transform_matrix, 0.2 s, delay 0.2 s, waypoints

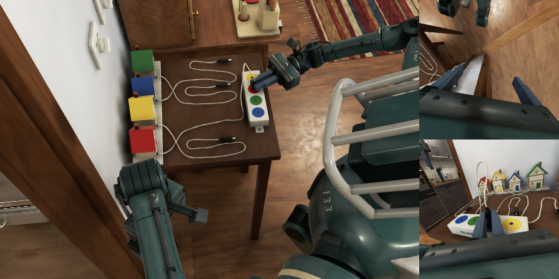R 452 -304 809, 51 86 -6, 86 -51 1, 12. L 369 254 1006, 0 0 -100, 0 100 0, 110. Base. Camera 117 426 1769, 31 -44 -84, -85 -52 -4
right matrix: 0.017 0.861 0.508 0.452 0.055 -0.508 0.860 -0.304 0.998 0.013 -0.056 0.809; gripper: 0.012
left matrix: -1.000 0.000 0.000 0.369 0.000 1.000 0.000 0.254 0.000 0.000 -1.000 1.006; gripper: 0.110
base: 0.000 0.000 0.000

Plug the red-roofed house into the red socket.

right matrix: 0.016 0.860 0.510 0.453 0.055 -0.510 0.858 -0.304 0.998 0.015 -0.056 0.810; gripper: 0.000
left matrix: -1.000 0.000 0.000 0.369 0.000 1.000 0.000 0.253 0.000 0.000 -1.000 1.006
